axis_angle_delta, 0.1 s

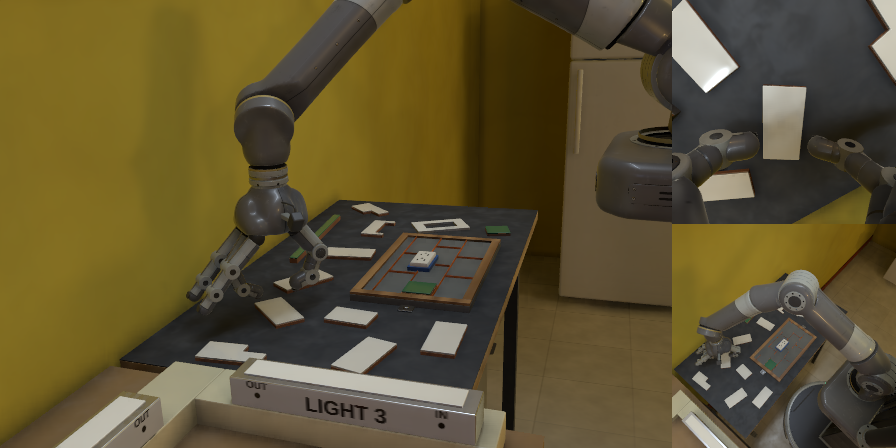R 618 292 41, 0 1 -100, 61 79 1, 45, tips 0 -36 158, 30 124 157, 0 33 161, -30 125 157. Base. Camera 50 1175 462, 44 -85 -29, -89 -45 -5

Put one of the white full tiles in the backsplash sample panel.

position: -0.1 0.0 0.0; rotation: 0.28 -0.78 0.56 0.5; gripper: 4.5; thumb: 0.0 0.0 0.0; index: 0.0 0.0 0.0; middle: 0.0 0.0 0.0; ring: 0.0 0.0 0.0
base: 0.0 0.0 0.0
